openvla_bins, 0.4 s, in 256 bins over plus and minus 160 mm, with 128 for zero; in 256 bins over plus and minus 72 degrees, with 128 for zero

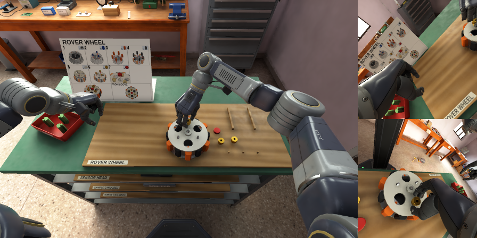R 39 9 676, -1 62 79, -69 56 -45, 29, tips 15 24 124, 24 68 125, 7 69 125, -10 40 66, -22 39 59. L -296 -5 590, 0 61 79, -26 76 -59, 17, tips 15 -25 124, 15 -69 126, 6 -43 74, -10 -40 66, -21 -39 59. Base. Head 0 52. Camera 636, 0 -61 -79

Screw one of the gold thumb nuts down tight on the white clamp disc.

127 127 128 128 106 99 49 128 129 128 128 125 128 128 124 128 128 128 128 128 128 128 127 128 128 128 128 128 45 128 128 128 128 128 128 128 128 128 128 128 128 128 128 128 128 128 128 128 128
